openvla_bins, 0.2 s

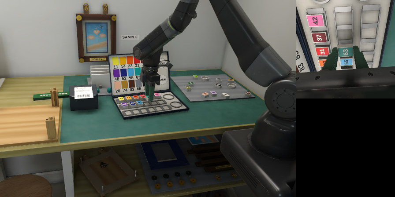R 5 -12 1220, -5 89 45, 38 43 -82, 33. Base. Camera 1382, 5 -89 -45

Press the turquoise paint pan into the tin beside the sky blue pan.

123 130 127 128 131 129 3 128 128 128
